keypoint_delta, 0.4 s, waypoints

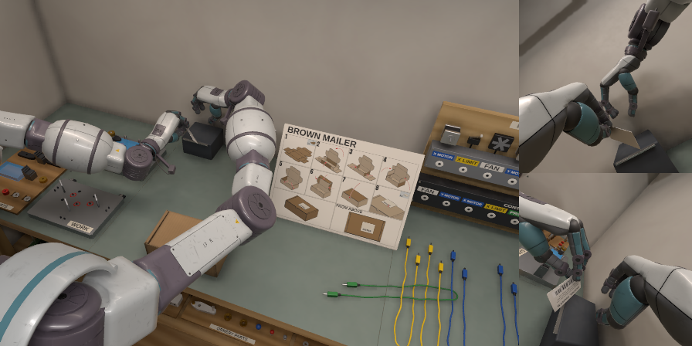R -167 841 1223, -23 89 39, -76 -42 50, 35, tips 21 30 153, 30 85 154, 6 85 154. L -237 852 1157, 29 56 78, -18 83 -52, 0, tips 21 -52 152, 29 -64 154, 6 -59 152. Base. Camera 1009, 2 68 74, 100 -3 0

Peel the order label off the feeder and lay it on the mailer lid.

R500501499496498503503502498t500500500m500500500 L499499495t503481493i500516493m500504498 B500500500
